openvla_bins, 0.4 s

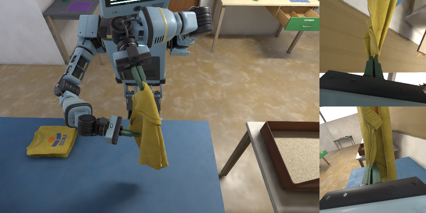R -98 114 796, 98 18 12, -6 76 -65, 3. L -51 -64 568, 37 89 -27, 92 -30 25, 2. Base. Camera 1000, 0 -65 -76

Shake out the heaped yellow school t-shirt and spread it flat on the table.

115 118 123 128 117 137 1 132 126 132 139 107 139 0 128 128 128
